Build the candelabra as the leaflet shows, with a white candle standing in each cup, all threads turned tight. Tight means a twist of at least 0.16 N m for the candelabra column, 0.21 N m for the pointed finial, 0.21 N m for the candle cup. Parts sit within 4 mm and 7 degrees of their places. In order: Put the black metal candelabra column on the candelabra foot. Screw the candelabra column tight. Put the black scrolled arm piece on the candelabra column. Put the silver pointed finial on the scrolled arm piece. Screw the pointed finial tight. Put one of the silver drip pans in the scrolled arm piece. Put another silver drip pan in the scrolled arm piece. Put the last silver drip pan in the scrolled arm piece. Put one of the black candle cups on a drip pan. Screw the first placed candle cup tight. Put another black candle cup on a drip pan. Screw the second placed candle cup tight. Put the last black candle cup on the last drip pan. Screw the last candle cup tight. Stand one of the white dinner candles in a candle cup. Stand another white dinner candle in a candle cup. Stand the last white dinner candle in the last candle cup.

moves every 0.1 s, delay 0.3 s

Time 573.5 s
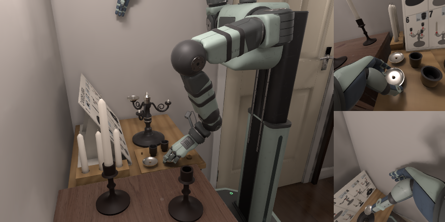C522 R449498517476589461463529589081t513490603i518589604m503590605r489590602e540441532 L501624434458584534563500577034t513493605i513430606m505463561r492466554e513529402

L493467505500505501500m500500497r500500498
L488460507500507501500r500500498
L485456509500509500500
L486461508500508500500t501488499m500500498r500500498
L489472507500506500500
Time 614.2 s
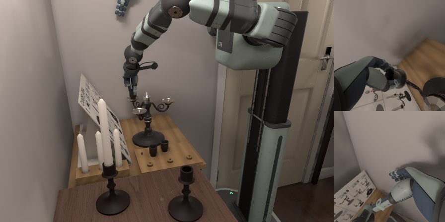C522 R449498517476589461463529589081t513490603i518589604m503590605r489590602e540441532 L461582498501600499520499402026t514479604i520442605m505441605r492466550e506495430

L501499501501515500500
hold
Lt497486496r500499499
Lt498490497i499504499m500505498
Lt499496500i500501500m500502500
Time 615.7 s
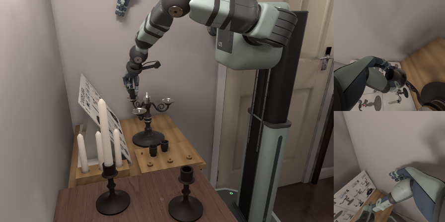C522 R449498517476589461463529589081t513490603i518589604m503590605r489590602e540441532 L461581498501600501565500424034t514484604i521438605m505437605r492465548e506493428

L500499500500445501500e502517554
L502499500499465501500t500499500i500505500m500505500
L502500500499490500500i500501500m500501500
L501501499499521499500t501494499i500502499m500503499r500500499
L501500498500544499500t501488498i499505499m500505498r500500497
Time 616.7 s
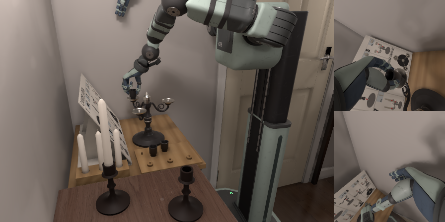C522 R449498517476589461463529589081t513490603i518589604m503590605r489590602e540441532 L461582498501600500585499448025t514479604i520441605m505441605r492466553e506492433

L500499500501559500500
L500499500501559500500t498488497r500500498
L500499499501555500500t498491498i500504499m500505498
L500498499501536501500t499497500i500501500m500501500r500499500
L501499500501511501500t500501500i500499500m500499500r500500501
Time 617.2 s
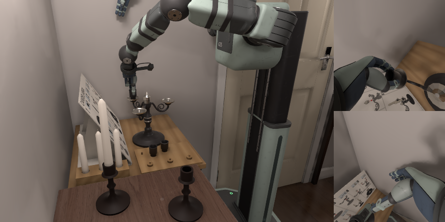C522 R449498517476589461463529589081t513490603i518589604m503590605r489590602e540441532 L461582498501600500499500400025t514480604i520443605m505441605r492466550e505498433

L501499500501480501500
L501499499500456500500i500499500m500499500
L501499499500445500500t500500499i500498500m500498500e504486469
L501499500500443500500t500502500i500497500m500496500
L501499500500443500500m500497500
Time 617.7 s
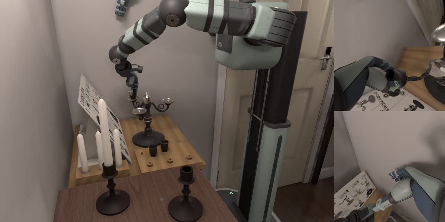C522 R449498517476589461463529589081t513490603i518589604m503590605r489590602e540441532 L460582498500600500499500400029t514482604i520441605m505440605r492466550e505498432

L501499500499442500500r500500501
L500499500499442501500i500499500r500500503e499497526
L500499501499442501500t499498500i500501500m500502500r500500505
L500499501500442501500t499495500i500504500m500505500
L501499501500445501500m500505500
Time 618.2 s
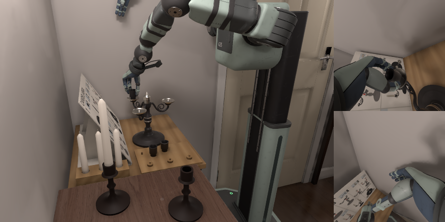C522 R449498517476589461463529589081t513490603i518589604m503590605r489590602e540441532 L461582498500600500585500447034t514484604i520438605m505437605r492466551e506493432

L501499500500464500500t500496500i500504500m500505500
L501499500499490500500t501499500i499500500m500501500
L501500499499521500500t501494499i499502500m500504499
L501500498500544500500t501489498i499504499m500505498r500500497e495492454
L502500497501555499500t500492498i500503499m500504498
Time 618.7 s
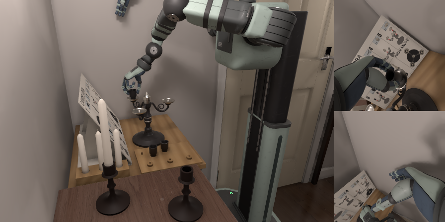C522 R449498518476589461463529588081t513490603i518589604m503590605r489590602e540441532 L460581499500600500599500515028t512481605i520441605m505440606r492466555e507497451

L501500498501558500500t499491498i500504499m500505498
L501499499501559500500t499491498i500505499r500500498
L500499500501559500500t498489497i499506499m500506498r500500498
L500500500501559500500t498488497i499506499m500507498r500500498
L500499500501558500500t498487497i499506499r500500498
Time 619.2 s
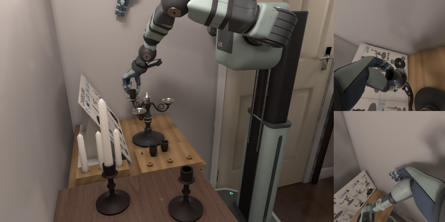C522 R449498517476589461463529589081t513490603i518589604m503590605r489590602e540441532 L461582498500600500573500432026t514480604i520441605m505441605r492466552e506493429

L500499500501558500500r500500498
L500499500501555500500r500499498
L501499500501536501500
L501499500500515501500
Lr500499499
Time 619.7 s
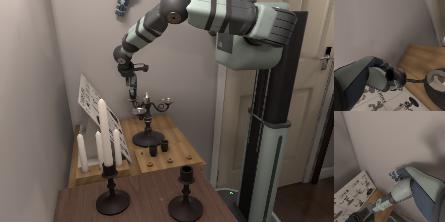C522 R449498517476589461463529589081t513490603i518589604m503590605r489590602e540441532 L460582498500600500480500402026t514480604i520441605m505441605r492466549e504500436

hold
Lt498490498i500504499m500505499
Lt499497500i500501500m500502500
L501500500501497500500t500501500i500499500m500500499r500501501
L501500500501478500500m500499500
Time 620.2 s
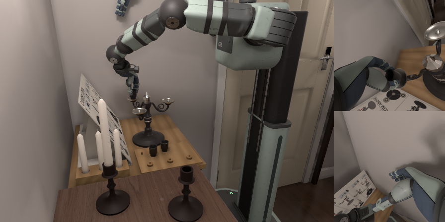C522 R449498517476589461463529589081t513490603i518589604m503590605r489590602e540441532 L460582498500600500468500405026t513480604i520441605m505441605r492464547e504502439

L501500499500456500500i500499500m500499500e502487468
L502499499500445500500t500500499i500499500m500498500
L503498499500443500500t500502500i500497500m500497500
L502498500500442500500t500503500i500497500m500497500
L501499500499442500500
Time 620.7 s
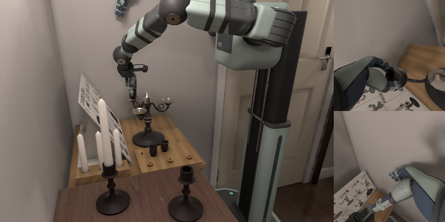C522 R449498517476589461463529589081t513490603i518589604m503590605r489590602e540441532 L460582498500600500519500402030t513482604i520440605m505440605r492465548e505497428

L500500501499442501500e499498525
L499499501499442501500t499497500i500502500m500502500r500501507
L500499501500442501500t499494500i500505500m500505500
L500498500500445501500i500505500m500505500
L501499500499465500500t500495500i500505500m500505500
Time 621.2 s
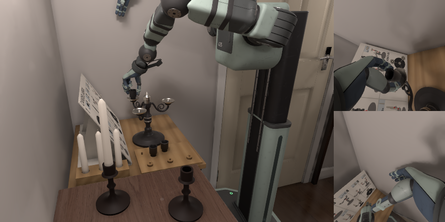C522 R449498517476589461463529589081t513490603i518589604m503590605r489590602e540441532 L461582498500600500594500466034t513484604i520437605m505437605r492466550e506494435

L502500500499490500500t501497499i499501499m500501499
L501500498500521500500t502492498i499504499m500504498r500500499
L501500498500544499500t503487497i499506499m500506498r500500497e496490452
L501500498500555500500t502486497i499507499m500507498
L501500499501558500500i499508498r500500498
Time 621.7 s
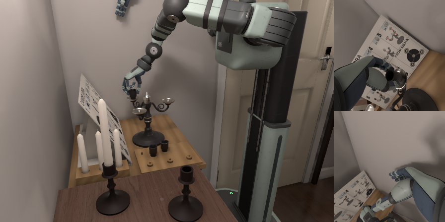C522 R449498518476589461463529588081t513490603i518589604m503590605r489590602e540441532 L460582498500600500600500504027t512480604i520441605m505440605r492466555e506496447

L501499500501559500500t499487497r500500498
L501499500501559500500m500507498r500500498
L502500500501558500500r500500498
L501500500501558500500
L501500500501558500500t499487496r500500498
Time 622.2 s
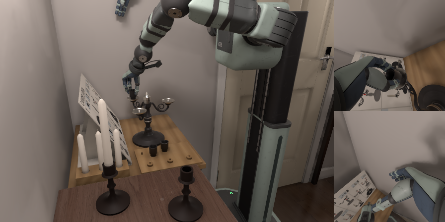C522 R449498517476589461463529589081t513490603i518589604m503590605r489590602e540441532 L460582498500600500557500418025t514479604i520441605m505441605r492466551e506494427

L502499500500554500500t499490498i499505499m500505499
L502499500500534500500t500496500i500502500m500502500r500499500
L502499500501510500500t500501500i500499500m500499500r500500501
L502500499501480500500
L502500499500456500500i500499500m500498500e503486467
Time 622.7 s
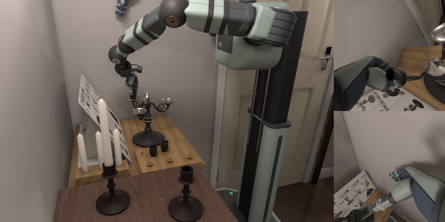C522 R449498517476589461463529589081t513490603i518589604m503590605r489590602e540441532 L460582498500600500469500405026t513480605i520441605m505441605r492466549e504502438

L503499499500444500500t500500499i500499500m500498500
L503498499500442500500t501502500i500497500m500497500
L501498500499442500500t501503500i500497500m500497500
L500499501499443500500m500498500e500496509
L500499501500442501500t500501500
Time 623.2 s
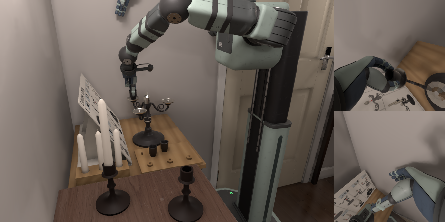C522 R449498517476589461463529589081t513490603i518589604m503590605r489590602e540441532 L461582498500600501539500408031t513482604i520439605m505438605r492466550e506496426

L500499500500442501500t499498500i500502500m500502500r500500506
L500499500500442501500t499495500i500505500m500505500
L500499500499445500500i500505500m500505500
L501499501499464500500t500496500i499505500m500505500
L502499500499489500500t500501500i499500500m500505500
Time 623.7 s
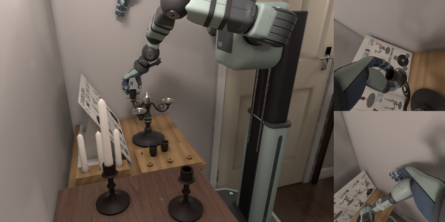C522 R449498517476589461463529589081t513490603i518589604m503590605r489590602e540441532 L461582498500600501599500486031t513482604i520439605m505438605r492467554e506495441

L501500499500521500500t501497499i499502499m500503499e497497476
L501500498500545500500t501491498i500505499m500505498r500500498
L502500497501556500500t501486497i499508498m500507497
L502499498501558500500t500486497r500500497
L501499499500558500500t499487497i499508498m500507498
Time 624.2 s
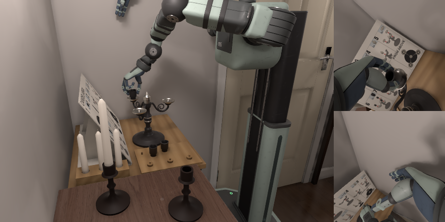C522 R449498517476589461463529588081t513490603i518589604m503590605r489590602e540441532 L460582498500600500599500486027t514481604i520442605m505441605r492466555e506496441

L501499499500558500500r500500498
L501499499501558500500t498487497r500500498
L501499499501559500500r500500498
L500500500501559500500
L500499500501554500500r500500498
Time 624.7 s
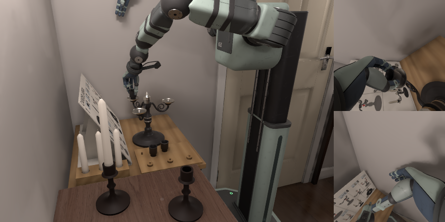C522 R449498517476589461463529589081t513490603i518589604m503590605r489590602e540441532 L461582498500600499539499408025t513479604i520442605m505441605r492466552e506495427

L501499500500534500500
L501499500500513500500
Lr500499498
hold
L501499500500500500500t500490497i499505499m500505498
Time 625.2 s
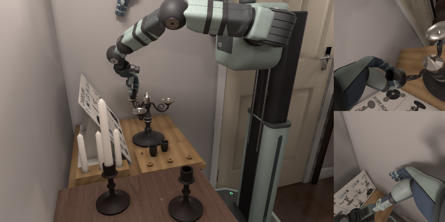C522 R449498517476589461463529589081t513490603i518589604m503590605r489590602e540441532 L461582498500600500467500405025t513480604i520442605m505441605r492466549e504502439

Lt500497500i500502500m500502500r500501501
L501499499500497500500t500501500i500499500m500499500
L501499499500477500500
L501500499500456500500i500499500m500499500e503486465
L502499499500445501500t500501500i500499500m500499500
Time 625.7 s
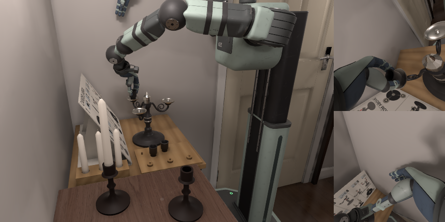C522 R449498517476589461463529589081t513490603i518589604m503590605r489590602e540441532 L460582498500600500469500405028t513481605i520442605m506441606r492466548e504502438

L502499499500443501500t500503500i500497500m500497500
L502499499500442500500t500504500i500496500m500496500
L501499500500442500500t500503500i500497500e500497508
L500499501499442501500
L500499501499442501500t500497500i499502500m500503500r500500507
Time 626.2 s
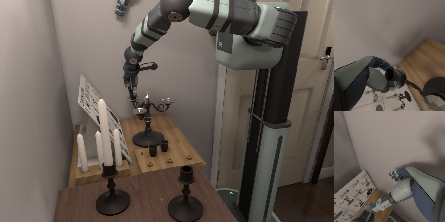C522 R449498517476589461463529589081t513490603i518589604m503590605r489590602e540441532 L461582498501600500557500418034t512484605i520438605m506437606r492466549e506495426

L499499500500441501500t500494500i499505500m500506500
L500499500500445500500t500494500i500505500m500506500e501517556
L502499501499465500500t500495500i500503500m500506500
L502499500499486500500t501500500i500499500
Lt502488497i499507498m499508497r500500499
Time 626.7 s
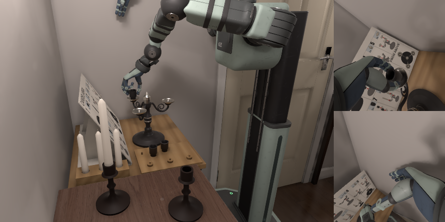C522 R449498517476589461463529589081t513490603i518589604m503590605r489590602e540441532 L460582498500600501600500496030t512482605i520439606m506440606r492467555e506496441

Lt504474491i498514496m499514494r500500497
Lt505465485i498518494m499518491
Lt504467486r500500497
L501499500500502500500i498518494
L501499500500510500500t504467486r500500498
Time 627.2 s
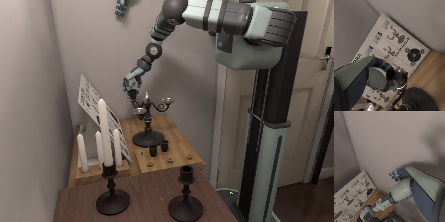C522 R449498517476589461463529589081t513490603i518589604m503590605r489590602e540441532 L461582498500600500599500517024t512479604i520441605m505442605r492466553e506499450

L501500500500520500500r500500498
L501500499501525500500
L501499499501527500500r500500498
L501500500500526500500
L501500500500526500500
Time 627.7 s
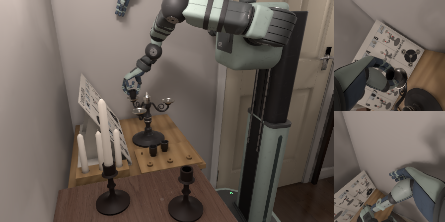C522 R449498517476589461463529589081t513490603i518589604m503590605r489590602e540441532 L460582498500600500600500498024t512479604i520442605m505443605r492466550e506498446

L502499500500526500500m500517493r500499499
L502500500501527500500
L502500500501527500500
L502500500500526500500r499499499e500506484
L502500501500526500500
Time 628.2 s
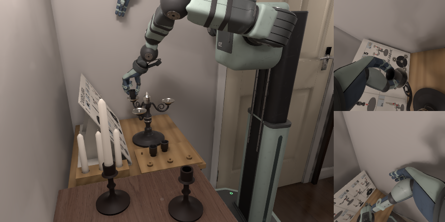C522 R449498517476589461463529589081t513490603i518589604m503590605r489590602e540441532 L460582498500600500586500449024t512479604i520442605m506443605r492466548e506495431

L502500501500526500500
L502500500500527500500
L502500500500526500500
L502500500500526500500
L503500500500526500500
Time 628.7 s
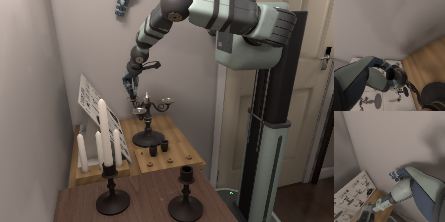C522 R449498517476589461463529589081t513490603i518589604m503590605r489590602e540441532 L460582498500600500553500415024t512479604i520442605m507442605r491465547e506496425

L503500500500526500500
L503500500500526500500
L503500500500526500500
L502500499500526500500
L502500499500526499500
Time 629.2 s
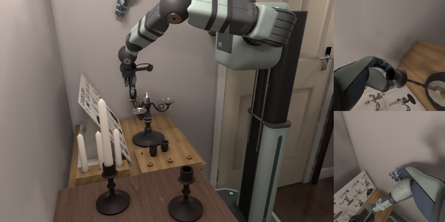C522 R449498517476589461463529589081t513490603i518589604m503590605r489590602e540441532 L460582498500600500509500400024t512479604i520442605m507442605r491465547e505498429

L502500499500524499500
L502499498500515500500
L502499498
L502499498500501500500
hold
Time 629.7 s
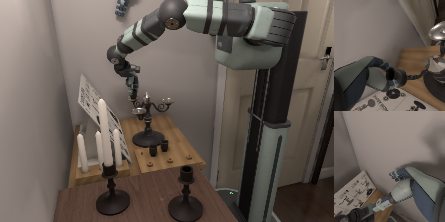C522 R449498517476589461463529589081t513490603i518589604m503590605r489590602e540441532 L460582498500600500468500405024t512479604i520442605m507443605r491465547e504503438

hold
L502500499t503474491i499513497m498513495r500499500
L502500499500496500500t501491498i500505499m499505499r500499500
L502500499500477500500t500501500i499500500m501500500r500501500
L502501499500455500500i499499500m501499500r500501500
L502500499500444500500t501500500e504489463
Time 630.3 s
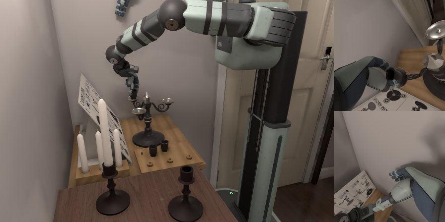C522 R449498517476589461463529589081t513490603i518589604m503590605r489590602e540441532 L460582499500600500467500406024t513479604i520442605m506442605r491464547e504503438

L501499499500442500500i500499500m500499500
L501498499500442500500t501502500i500497500m500498500
L500499499500442501500t501505500i500494500m500495499r500501502
L500499500499442501500t500504500i500493500m499496499r500501505
L500498501499442501500t500497500i500502500m499503499r501501508e497505541
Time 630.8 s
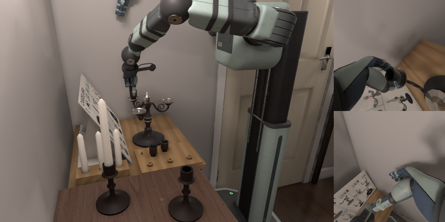C522 R449498517476589461463529589081t513490603i518589604m503590605r489590602e540441532 L461582498501600500548500412030t512482605i520440605m507439606r491465547e506497426

L500498501500442501500t500494500m499505500
L500499500500446501500t500494500i500505500
L501499501499465500500t500499500i500505500m500504500r500500501
L501499501499486500500t501500500i500505500m500505500
Li500505500m499500500
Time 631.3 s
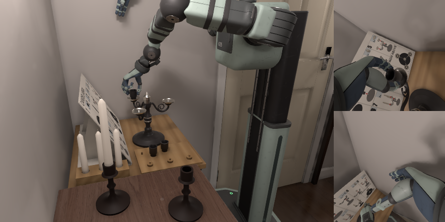C522 R449498517476589461463529589081t513490603i518589604m503590605r489590602e540441532 L461582498500600501600500496030t512482605i520438605m506440605r492466555e505499446

Lt501498500i500501500m500501500
Lt502484497i499505499m500506498r500500499
Lt503474492i499511497m500511496r500500497
L501499499500501500500
L501499499500507500500t503475491i498512496m499511495
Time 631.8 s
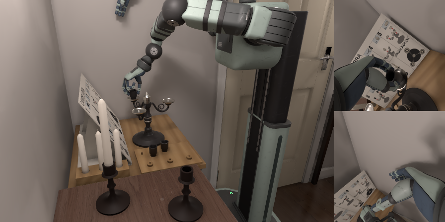C522 R449498517476589461463529589081t513490603i518589604m503590605r489590602e540441532 L460582498500600500599500517028t512483605i520442606m505442605r492466556e506500451

L501499499500515500500i498513496m499512495r500500498
L501499499501519500500t502475491r500500498
L501498499501519500500t501476492i498512496m500510496r500500498
L501498500500519500500t501473490i498514495m500512495r500500498
L501499500500518500500t501470488i498516495m500513495r500500498
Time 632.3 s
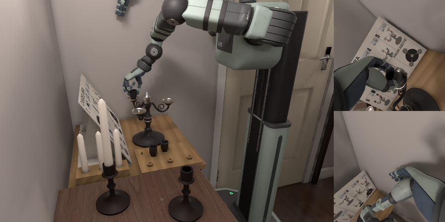C522 R449498517476589461463529589081t513490603i518589604m503590605r489590602e540441532 L461582498500600500600500503024t514480604i520442605m504444605r492466552e506498445

L501499500500514500500t501467486i498517495m500514494r500500498
L501498500501510500500r500499498
L501498500501507500500t500467486i497517494
L500499500500507500500m501515494
L501499500500507500500
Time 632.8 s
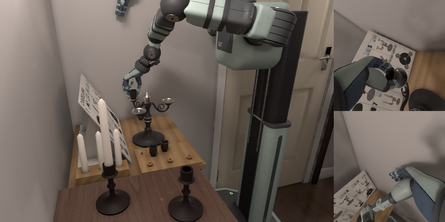C522 R449498517476589461463529589081t513490603i518589604m503590605r489590602e540441532 L461582498500600500597500474023t514479604i520442605m504444605r492466549e505496437

L501498499500506500500t499467486m501514494r500499499
L501499500500506500500
L501499500500507500500
L501498500500507500500
L501499500500498500500
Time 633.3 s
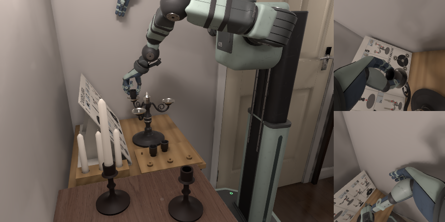C522 R449498517476589461463529589081t513490603i518589604m503590605r489590602e540441532 L461582498500600500593500463024t514479604i519442605m504444605r492465547e505496434

Lt498467485
hold
hold
hold
L501499499500503500500t499466485i499518494m500516493
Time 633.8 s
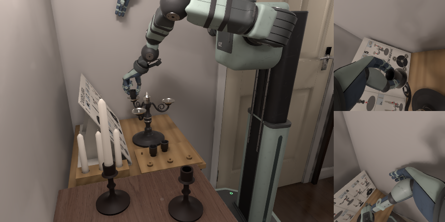C522 R449498517476589461463529589081t513490603i518589604m503590605r489590602e540441532 L461582498500600500592500462024t513479604i519442605m504444605r492464547e505496434

L501499499500505500500t499465483i498519493
L501499499500507500500t499464483
L501499499500509500500m501517492
L501499499500510500500
L501499499500510500500
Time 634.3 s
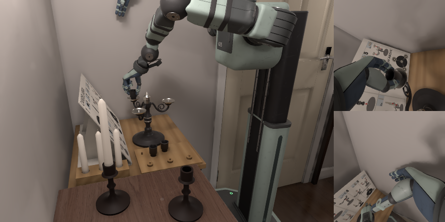C522 R449498517476589461463529589081t513490603i518589604m503590605r489590602e540441532 L461582498500600500590500457023t513479604i519442605m503444605r492464547e505495433

L501499499500510500500
L501499499501510500500t497464483m500516492
L501499499501508500500
L501499499500506500500
L501499499500504499500
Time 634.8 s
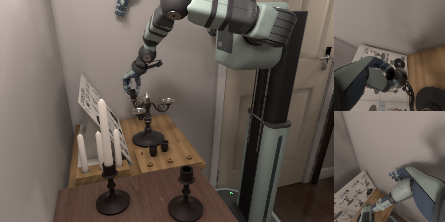C522 R449498517476589461463529589081t513490603i518589604m503590605r489590602e540441532 L461582498499600500582500442024t514479604i519442605m505444605r492464547e506495429

L501499500500500500500
hold
hold
hold
Lt496465483
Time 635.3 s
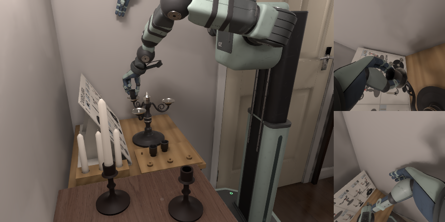C522 R449498517476589461463529589081t513490603i518589604m503590605r489590602e540441532 L461582498499600500580501440024t513479604i519442605m504444605r492464547e506495429

Lt499468486i499518494m500515493
L501499499500497500500t497484496i500508498m500507498
L501499499500491500500t500501500i499500500m501500500
L501499499500491500500i499499500m500499500
Li499499500
Lt500500499i499499500m500499500
Lt500501500i499498500m500498500
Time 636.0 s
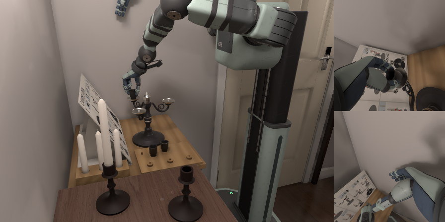C522 R449498517476589461463529589081t513490603i518589604m503590605r489590602e540441532 L460582498499600500585501447027t514482605i520441605m505443605r492464547e506495431

Lt500505500i500494500m500494500r500501501
Lt499508500i500491500m500491500r500501504
Lr500501506
Li500497500m501495500r500501505
Lr500501504
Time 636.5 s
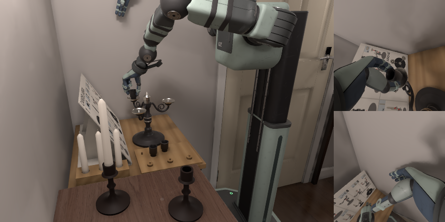C522 R449498517476589461463529589081t513490603i518589604m503590605r489590602e540441532 L460582498499600500585501448038t513486604i519434605m504437605r492465548e506495431

Li501501500
Lr500500502
L502496500
L502487500
L504477496
L512470486500498500500
